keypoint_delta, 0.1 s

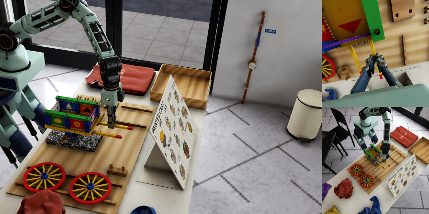R -144 961 1244, 1 100 0, 19 0 98, 8. Base. Camera 1070, 4 57 82, 100 -7 0

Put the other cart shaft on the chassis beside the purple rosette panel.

R490501501497500510494500494 B500500500
